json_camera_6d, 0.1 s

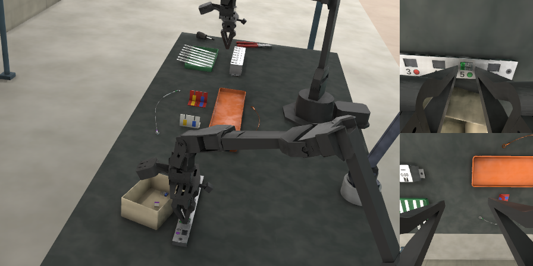R 99 -330 1824, -8 88 48, -7 47 -88, 66. L -36 196 1172, -5 88 47, -14 46 -88, 26. Camera 1579, 9 -87 -48
{"right": {"position": [0.099, -0.330, 1.824], "rotation": [0.994, 0.107, -0.027, -0.075, 0.472, -0.879], "gripper": 0.066}, "left": {"position": [-0.036, 0.196, 1.172], "rotation": [0.989, 0.113, -0.098, -0.139, 0.460, -0.877], "gripper": 0.026}}

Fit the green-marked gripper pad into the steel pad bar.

{"right": {"position": [0.099, -0.330, 1.824], "rotation": [0.994, 0.108, -0.028, -0.075, 0.471, -0.879], "gripper": 0.066}, "left": {"position": [-0.034, 0.192, 1.169], "rotation": [0.989, 0.112, -0.099, -0.139, 0.458, -0.878], "gripper": 0.057}}
